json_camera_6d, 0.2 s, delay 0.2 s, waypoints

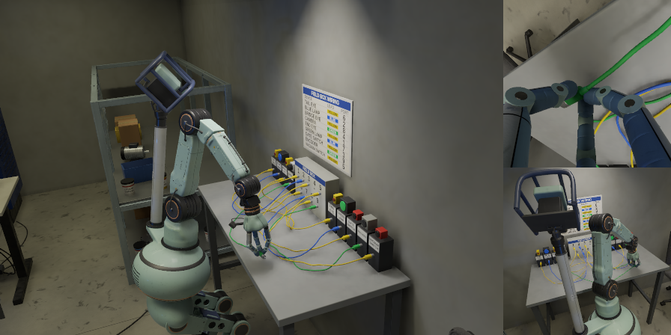R 35 314 1591, 20 97 16, 68 -25 68, 5, tips 0 -21 145, 3 3 144, -7 2 147. Base. Camera 937, -7 -93 -37
{"arm": {"position": [0.035, 0.314, 1.591], "rotation": [-0.702, 0.029, 0.711, 0.683, -0.255, 0.685], "gripper": 0.005, "thumb": [0.000, -0.021, 0.145], "index": [0.003, 0.003, 0.144], "middle": [-0.007, 0.002, 0.147]}, "base": [0.000, 0.000, 0.000]}

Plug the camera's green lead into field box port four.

{"arm": {"position": [0.074, 0.251, 1.635], "rotation": [-0.849, 0.117, 0.516, 0.467, -0.293, 0.835], "gripper": 0.025, "thumb": [0.000, 0.003, 0.132], "index": [-0.025, -0.015, 0.118], "middle": [0.028, -0.016, 0.116]}, "base": [0.000, 0.000, 0.000]}
